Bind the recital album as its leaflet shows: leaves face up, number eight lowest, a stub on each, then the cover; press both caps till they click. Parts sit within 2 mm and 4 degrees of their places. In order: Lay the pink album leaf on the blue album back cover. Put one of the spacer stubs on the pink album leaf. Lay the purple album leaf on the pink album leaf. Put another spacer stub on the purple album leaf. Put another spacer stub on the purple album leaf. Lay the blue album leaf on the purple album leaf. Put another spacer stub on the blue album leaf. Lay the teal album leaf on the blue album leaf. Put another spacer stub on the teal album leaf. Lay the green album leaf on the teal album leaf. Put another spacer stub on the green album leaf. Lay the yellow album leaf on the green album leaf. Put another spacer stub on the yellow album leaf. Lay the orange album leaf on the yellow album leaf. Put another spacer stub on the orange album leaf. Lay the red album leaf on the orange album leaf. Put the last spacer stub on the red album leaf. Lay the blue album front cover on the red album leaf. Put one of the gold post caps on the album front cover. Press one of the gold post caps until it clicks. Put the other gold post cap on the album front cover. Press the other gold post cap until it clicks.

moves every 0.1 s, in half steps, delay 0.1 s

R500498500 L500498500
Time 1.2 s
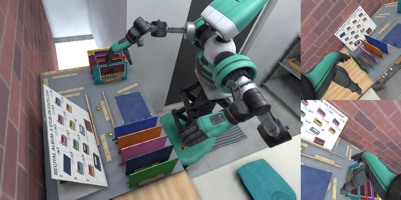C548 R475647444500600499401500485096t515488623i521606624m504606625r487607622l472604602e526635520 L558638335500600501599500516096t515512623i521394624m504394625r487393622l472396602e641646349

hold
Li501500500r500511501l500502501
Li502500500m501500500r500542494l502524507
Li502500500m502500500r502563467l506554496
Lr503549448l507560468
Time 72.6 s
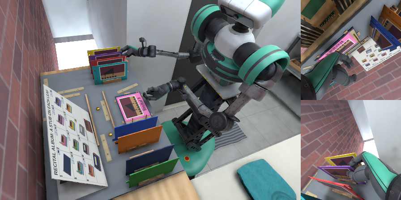C548 R467680508416543466463500593000t516539624i525552626m508553625r490541557l478541552e596678525 L515680427420450467546413519026t515473624i524433626m506432625r490460566l479461559e604672379

R503408500m498490495r500502499e468494519
R499398499e459496515
R497390494500498503500e449496507
R497382486497496506500e439494503
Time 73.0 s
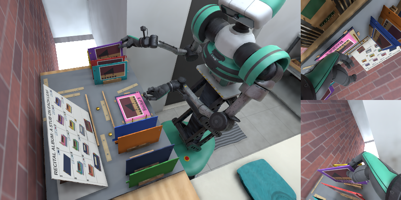C548 R468660508416542466463500593000t516539624i525552625m507553625r490543556l478542551e589677528 L515680427420450467546413519026t515473624i524433626m506432625r490460566l479461559e604672379

R496378476494494508500e431492497
R495378466493490510500e424488493
R495382457490486510500e421484487
R495386449486480508500e421480481
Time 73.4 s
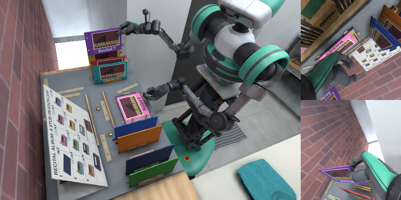C548 R467635503416537461459501591000t516539624i525552625m507553625r490543556l478542551e572675528 L515680427420450467546413519026t515473624i524433626m506432625r490460566l479461559e604672379

R496390440483474508500e421474476
R497400431479464504500e423470469
R499410421476456498500e426468463
R500430417475448491500e436466459
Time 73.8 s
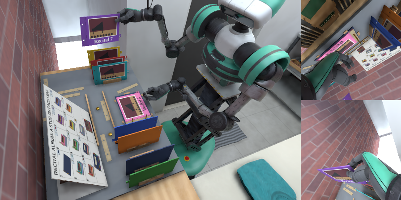C548 R466611489424527441441510580000t516539624i525552625m507553625r490543556l478542551e553668522 L515680427420450467546413519026t515473624i524433626m506432625r490460566l479461559e604672379

R502450415475442482500
R503474419478440477500
R506496422482440473500
R507518427485440467500
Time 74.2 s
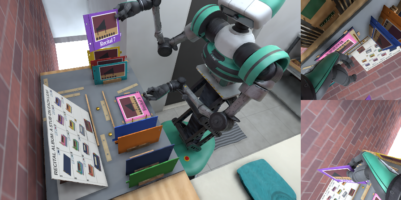C548 R468600469457521412417531547000t516539624i525552625m507553625r490543556l478542551e539660513 L515680427420450467546413519026t515473624i524433626m506432625r490460566l479461559e604672379

R509536428488442464500
R509560428492444463500
R509578425499444462500e499500490
R509594428504450463500e501500507
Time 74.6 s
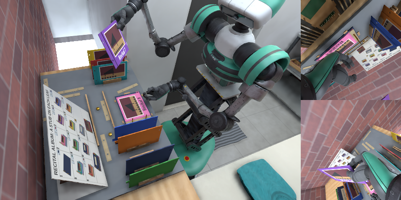C548 R472607453504518402417555507000t516539624i525552625m507553625r490543556l478542551e535657505 L515680427420450467546413519026t515473624i524433626m506432625r490460566l479461559e604672379

R510604435508456465500e502500517
R511612439511462468500e501502507
R510614444512468472500t504524490i495486494
R510614446513472476500
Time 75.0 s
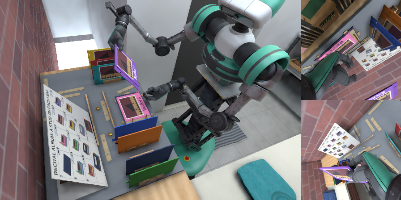C548 R475629438542517411435575484000t515539624i525552625m507553625r490543556l478542551e534656506 L515680427420450467546413519026t515473624i524433626m506432625r490460566l479461559e604672379

R508606451515474481500
R508584462513482485500
R506556475509488489500
R505528487
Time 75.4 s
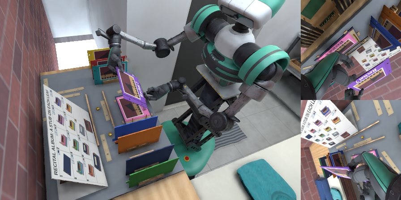C548 R478651428561517422451585481000t515538624i525551625m507553625r490543556l478542551e534655501 L515680426420450467546413519026t515473624i524433626m506432625r490460566l479461559e604672379

hold
R500498500
Rt505525489
hold
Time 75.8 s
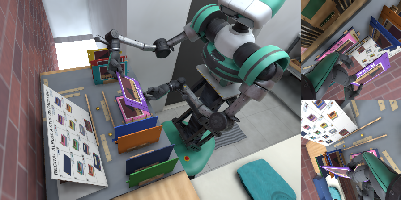C548 R478655427563517424454587481000t515538624i525551625m507553625r490543556l478542551e533655500 L515680427420450467546413519026t515473624i524433626m506432625r490460566l479461559e604672379

hold
L487496490497506514500
L474492478494512531500
L462482472494512531500
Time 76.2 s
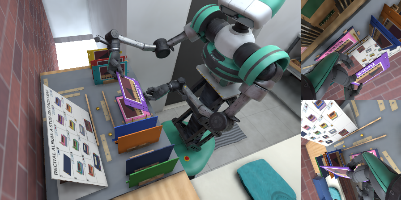C548 R478655427563517424454587481000t516538624i525551625m507553625r490543556l478542551e533655500 L514680426421446469550416519026t515473624i524433626m506432625r490460566l479461559e604672378

L458474474494508522500
L461468479495504513500
L469470488498502504500
L485480495
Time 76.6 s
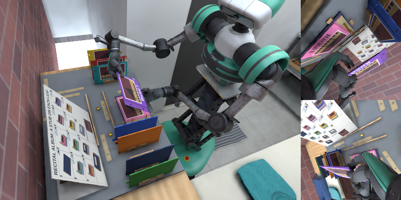C548 R478655426563517424454587481000t516538624i525551625m507553625r490543556l478542551e533655500 L506675421431432476565427519026t515473624i524433626m506432625r490460566l479461559e600668374

hold
L500496500
hold
Lt500498500i500503500m500502500
Lt500496500i500506500m500504500
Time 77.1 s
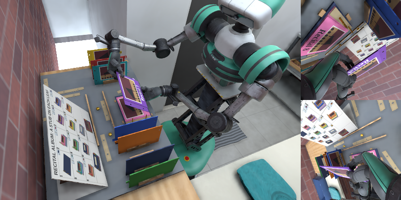C548 R478655427563517424454587481000t516538624i525551625m507553625r490543556l478542551e533655500 L504672420431432476566427519026t515473624i524433626m506432625r490460566l479461559e599668374

Lt500496500m500504500
Lt500496500i500506500m500505500
Lt500497500i500506500m500505500
Lt500497500i500506500m500505500
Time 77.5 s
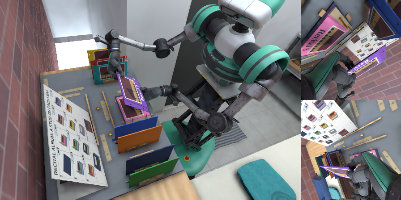C548 R478655427563517424454587481000t516538624i525551625m507553625r490543556l478542551e533655500 L504672420431432476566427519016t515469624i524439626m506437625r490460566l479461559e599668374

Lt500497500i500506499m500505500
Lt500496500i500506499m500505500
Rm499491496 Lt500496500i500505500m500505500
Lt500496500i500502500m500505500
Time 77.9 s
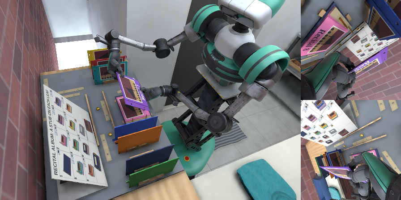C548 R478655427563517424454587481000t516538624i525551625m507553625r490543556l478542551e533655500 L504672420431432476566427518005t515465624i524447625m506444625r490460566l479461559e599668374

Lt500499500m500500499
Lt500490497i498505498m500503498r500500499l500500499
Lt502481493i497510496m499507496r500500497l501500497
Lt503476489i496513494m499510494
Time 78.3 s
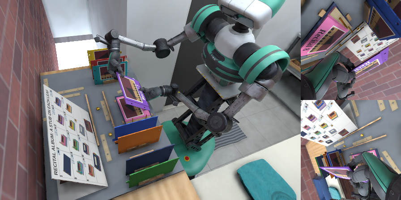C548 R478655427563517424454587481000t516538624i525551625m507553625r490543556l478542551e533655500 L504672420431432476566427518000t515463624i524448626m506447624r490460565l478461559e599668374

Lm499510495r500500497l501499497
Lt503477490i496514494m499511495r500500497
Rt505526488 Lr500500497l500500498
Lm500510495r500500497l500500498
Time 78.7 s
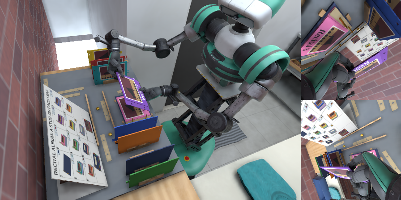C548 R478655427563517424454587481000t516538624i525551625m507553625r490543556l478542551e533655500 L504672420431432476565427519000t514462624i521448625m505448624r490460561l479460555e599668374

hold
Rt504520492i496490496m498493497 Li500515494r500499497l500499498
Rt501507498i499497499m499498499
Rt500499500i501500500m501500500
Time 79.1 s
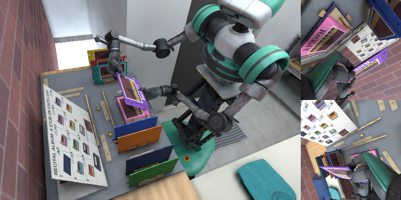C548 R478655427563517424454587481000t516538624i524551626m507553625r490543556l478542551e533655500 L504672420431432476565427519000t515462624i522449626m507448624r491459558l479460553e599668374

Rt500499500i501501500m501501500 Lt502476490i497513494r499499499l500499499
Rt501499500i500502500m500502500
Rt500499500i500503500m500502500
Rt500495500i500508500m500506500r500499501l500499501 Lt502476490r500498499
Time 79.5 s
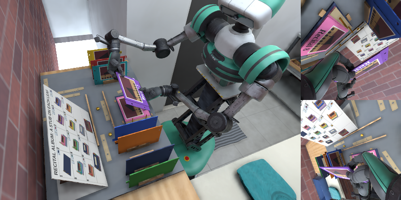C548 R478655427563517424454587481004t516536625i525553626m507555625r490543556l478542551e533655500 L504672420431432476565427518000t515462624i522449626m507448624r490458557l478458552e599668374

Rt500493500i500511500m500508500r500499502
Rt500494500i499507500r500498506l501498505
Rt500498500m499503500r500499504l501499504
Rt499501500r500497504
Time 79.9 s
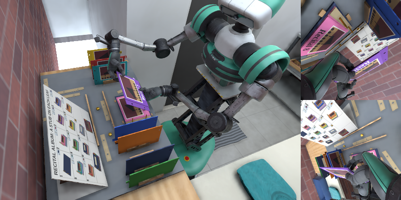C548 R478655427563517424454587481019t516529625i525563626m507563625r490541560l478540554e533655500 L504672420431432476565427518000t515462624i522449626m507448624r490457556l478458551e599668374

Ri499500500r500498503l500500502
R498496504r500499503
R485492519l500500502
R468488539r500500502l500500502
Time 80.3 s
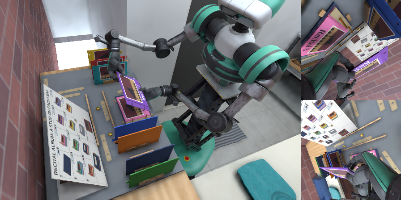C548 R478655427563517424454587481018t515530625i524563626m507563625r490539564l478540557e533655500 L504672420431432476565427518000t515462624i522449626m507448624r490457556l478458551e599668374

R453486556r500501502
R452482565501500501500
R482470562507502513500l501500501e492484546
R522458546512502524500e510504574
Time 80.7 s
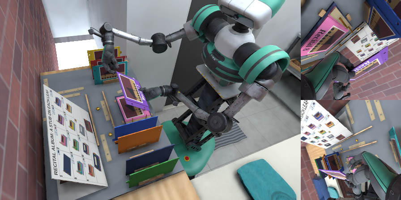C548 R469652440562518424453586482018t515530625i524563626m507563625r490540566l478540559e529648503 L504672420431432476565427518000t515462624i522449626m507448624r490457556l478458551e599668374

R565456513518500530500e522514575
R594462479522496529500e523510567 L504498502t501477490l500500499
R604474453523492527500e515506539 L503502506503500494500
R603488440525490523500e501496516 L503510514507498487500
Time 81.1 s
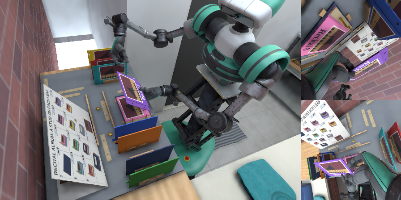C548 R483645441556542429434575493018t515530625i524563626m507563625r490540566l479540559e532649518 L504673420430432476565426518000t515462624i522449626m507448624r490457556l478458551e599667374

R599498430527486516500e487484495 L505516526510496479500
R592508426529484513500e475470480 L508524534512496472500
R587520423532482511500e465458464 L512530538515496466500
R581532420534480506500e463452447 L515530536518496464500
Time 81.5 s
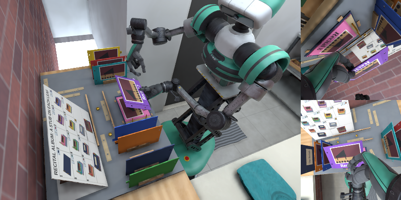C548 R505646426555563446425566501018t515530625i524563626m507563625r490540566l479540559e529645518 L505678426421448469551415513000t515462624i522449626m507448624r490457556l478458551e600670378

R572550422538478502500e465448434 L516526531519498462500
R561566431541478499500e473450423 L514518526518498464500
R544582447538478497500e486470425 L511516520518500466500
R528590462533482496500e502496432 L508510517515500472500
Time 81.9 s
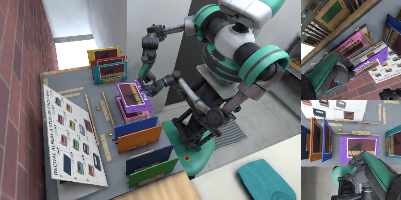C548 R520660411561575476424564508018t515530625i524563626m507563625r490540566l479540559e522634503 L508685433410476463525403501000t515462624i522449626m507448624r490457556l478458551e601672385

R515576481520488498500e508514456 L505510511510500479500
R507552493508494500500e509516483 L504506507507500487500
R503528500 L503506503
hold
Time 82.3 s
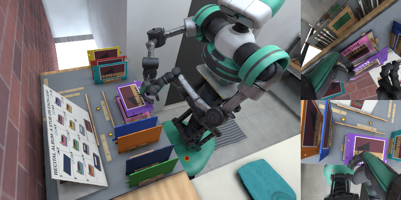C548 R523675408564577492424564510018t515530625i524563626m507563625r490540566l479540559e522634493 L509688435408492462512401494000t515462624i522449626m507448624r490457556l478458551e602673387

L500498500
hold
hold
hold
hold
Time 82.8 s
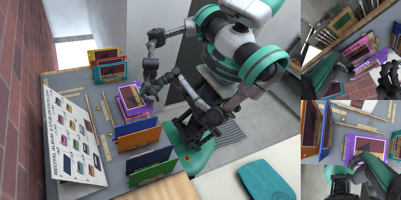C548 R523675408563577491424564510018t515530625i524563626m507563625r490540566l479540559e522635493 L509688435408491461512401494000t515462624i522449626m507448624r490457556l478458551e602673388

R499516499t500502500i500498500m500499500 L500512500501502501500
R497536497t501509498i500495499m500496499r500500499l500500499 L499526499503502503500t500477490i499512494m498510494
R497542497t500503500i500497500m500498500r499500500l500499500 L500530497504502504500
R497534497t500506498i500497499m500497499r500500499 L500526500i498511495m499510495
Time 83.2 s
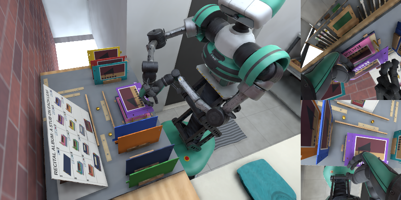C548 R522681407564577491424564510010t515535624i524560625m507561625r490540566l479540559e523636493 L509692435408491462513401492000t515462624i524449625m505448624r490457556l478458551e602673387

R500518497t501512496i499493498m499494498r500500497l500500498 L501514501501500501500i497508497m501508496
Rt500498500i500501500m500499500r500500501l500500501 L501502501501500501500
R501498501t500494502i500503501r500500501l500500501 Li497510496
hold
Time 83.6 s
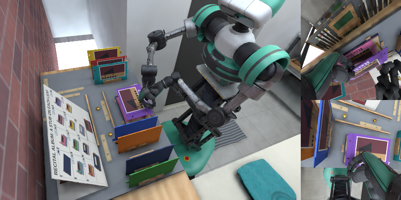C548 R522684407564577491424564510003t515539623i523557625m506558624r490540565l479539559e524638493 L509695435408490462515402491000t514462624i524448626m505448624r490457556l478458551e604674387

hold
hold
R500512500 L500506497
R500528500 L502512496501502501500
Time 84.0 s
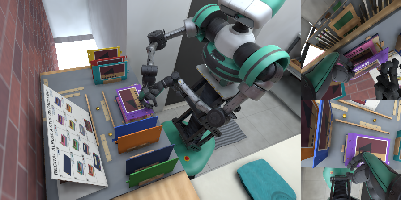C548 R522685407563577491424564510010t515534624i523559625m506559625r490540566l478539559e524638493 L509695435408490462515402490000t514462624i525449625m505448624r490457556l478458551e604674387

R500534500501502499500 L501514499
R500530500 L500510500
R500516500500500500500 L500504500t502477491m500510495
hold
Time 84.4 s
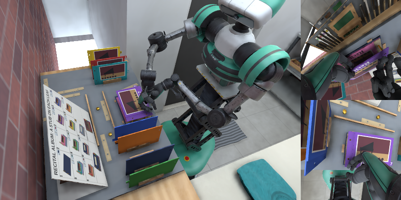C548 R522692407564576491425565511010t515534624i523560625m506559625r490540566l478539559e525641493 L509698434408490463515402490000t514462624i525449625m505448624r490457556l478458551e604674386

R501498501
hold
R500498500
Lt502477490i496511495
hold
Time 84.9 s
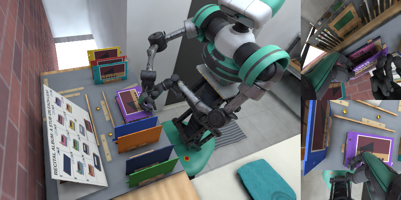C548 R522692407564577491424564511010t515534624i523560625m506559625r490540566l478539559e525641493 L509698434408490463515402490000t514462624i525449626m504448625r490457556l478458551e604674386

hold
R501504499 Lt501488496i499506498m501505498
R500510497 L501498501t500501500i501500500m500501500
R499510499 L501498504502500490500i501499500m500499500
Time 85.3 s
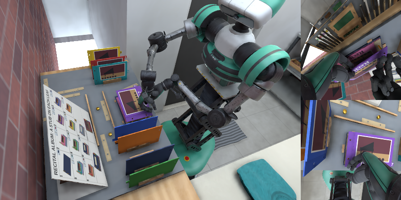C548 R522692407564577491424564511010t515534624i523560625m506559625r490540566l478539559e525641493 L509698434408490463515402490000t514462624i523448626m505448625r490457556l478458551e604674386

R500506500 L501500507503500477500t500501500i500499500m499498500
L500500508505500462500t500501500i500498500m499498500
L501500513507500449500t500502500i500498500m499498500
L499502523510502446500t500503500i501491501m501495500r500502504l500501503
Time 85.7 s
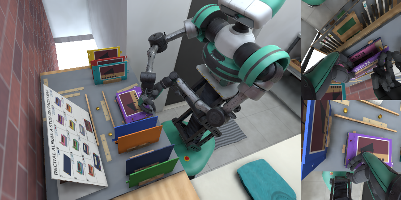C548 R522694407564577491424564511010t515534624i523560625m506559625r490540566l478539559e526642493 L509700435407506463499401488004t514464624i524446626m504445625r490457556l478458551e603674388

L499506531512502452500t500502500i500494500m501494500r500501503e458482534
R500496500 L498506541512500463500i499497499m502495499r500502507l501502506e453476529
R500488500 L498504547509500475500m502497499r500500504l501501503e454474527
R496464501 L502504554505500485500t501500500m501500500r500500504e458472526
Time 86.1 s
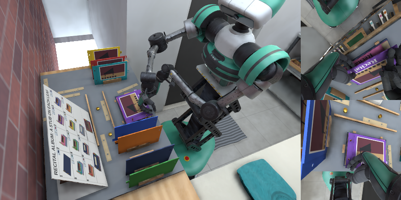C548 R522694407564577491424564511010t515534624i523560625m506559625r490540566l478539559e526642493 L509702442415540466465408480013t514467624i524439626m505439625r490458560l478460554e594670396

R491440503 L506500558503500492500r500500502l500500502e461470523
R474420505 L516488551m500502501r500500502e467472512
R460414508 L529472539e472474499
R462428506 L533446521m500501500r500501501l501500502e467468479
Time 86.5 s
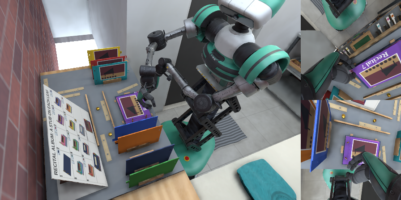C548 R518680408564577491424564511010t515534624i523560625m506559625r490540566l478539559e523635493 L511702455418547467458412478012t515467624i524440625m506439625r490459564l478461558e583662400

R474450505 L532428502r500501501e463458467
R487474501 L527434494r500501501e467460468
R497490500 L519448493e476468478
L510472496e487484490
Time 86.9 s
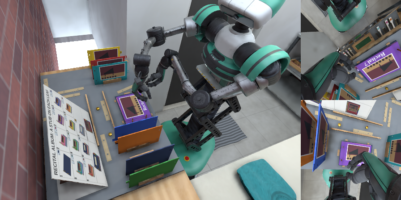C548 R513672408564577491424564511010t515534624i523560625m506559625r490540566l478539559e522632492 L517690456418547468459412478012t515467624i524440625m506440625r490460566l479461559e577655395

hold
hold
hold
R500498500
hold
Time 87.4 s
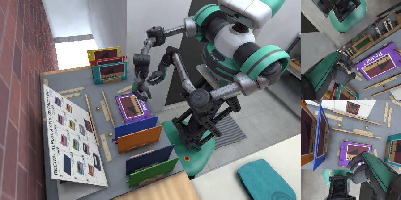C548 R513672409564577491424564511010t515534624i523560625m506559625r490540566l478539559e521632492 L519687456418547467458412478012t515467624i524440625m506440625r490460566l479461559e576653393

hold
L510502473513506502500e508498442
L522506443528514503500e529502386
L535512412541518502500
L542516393551522501500
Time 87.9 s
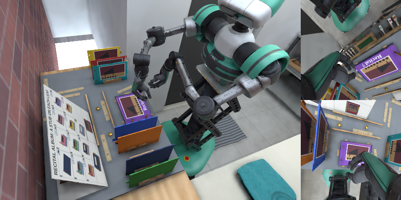C548 R513672409564576491424564511010t515534624i523560625m506559625r490540566l478539559e521632492 L522688449416550480458415469012t515467624i524440625m506440625r490460566l479461560e578652382

L552518387557522498500
L559520388560516493500
L562520402560504484500
L558520419556490474500
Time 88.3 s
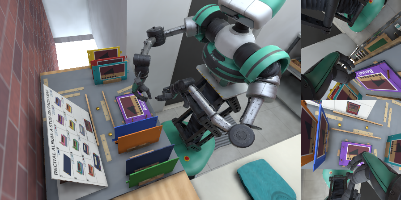C548 R513672408564577491424564511010t515534624i523560625m506559625r490540566l478539559e521632492 L534693426417554512449436442012t515467624i524440625m506440625r490460566l479461560e608652347

L548516443548476463500
L538512467541466456500
L527508488534460451500
L520506498527456450500
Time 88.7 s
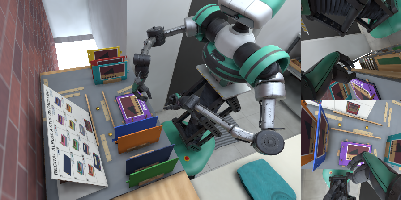C548 R513672409564576491424564511010t515534624i523560625m506559625r490540566l478539559e522632492 L544697416432571518452476416012t515467624i524440625m506440625r490460566l479461560e627644337

L513504505521454450500
L507502507519454451500
L501502510519452451500
L501500513519450451500
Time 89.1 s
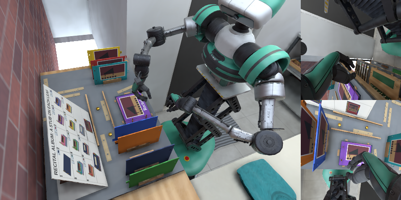C548 R513672409564577491424564511010t515534624i523560625m506559625r490540566l478539559e521632492 L548699417461591512486507401012t515467624i524440625m506440625r490460566l479461560e626647338

L500500511517450451500
L497500511518450452500
L495500513517450454500
L494500511517448454500
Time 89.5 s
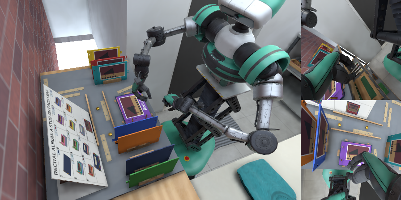C548 R513672409564577491424564511010t515534624i523560625m506559625r490540566l478539559e521632492 L548700419488598515523518404012t515467624i524440625m506440625r490460566l479461560e625649340

L494500511515448455500
L494500511515446455500e496506504
L494500511515446455500
L491500511514446456500
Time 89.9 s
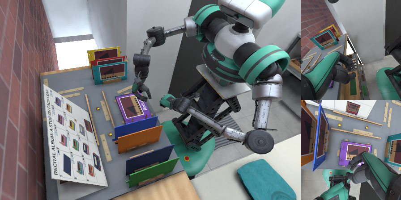C548 R513672409564577491424564511010t515534624i523560625m506559625r490540566l478539559e521632492 L548700422514595527563513424012t515467624i524440625m506440625r490460566l479461560e623650341

L491500511515444458500
L493500513514442459500
L491502514511442459500
L490500515512442461500
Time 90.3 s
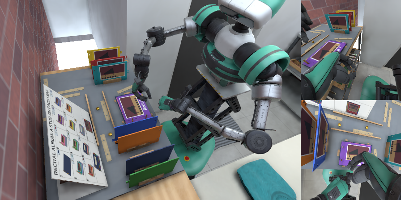C548 R513672409564577491424564511010t515534624i523560625m506559625r490540566l478539559e521632492 L547701425528584546590494457012t515467624i524440625m506440625r490460566l479461560e623653343

L488500517512440461500
L488500517511440462500
L487498518508438465500
L484498521506436466500
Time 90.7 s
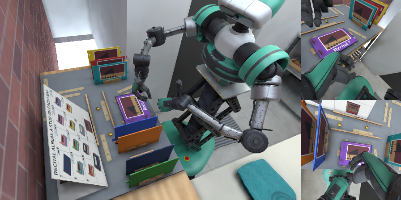C548 R513672409564577491424564511010t515534624i523560625m506559625r490540566l478539559e521632492 L544701430526571565595468498012t515467624i524440625m506440625r490460566l479461560e624657346

L480496525505436468500
L475496526504436469500
L472494529501434472500
L467494532495432474500
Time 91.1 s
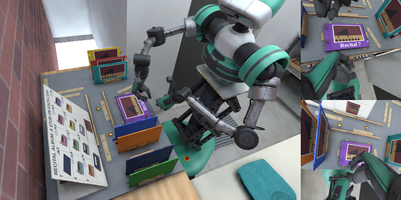C548 R513672409564577491424564511010t515534624i523560625m506559625r490540566l478539559e521632492 L538700435507564576575446538012t515467624i524440625m506440625r490460566l479461560e621664354

L457492536491432479500
L448492538486432480500e429524590
L440492538482434484500e417510599
L433494537475436488500e414498607
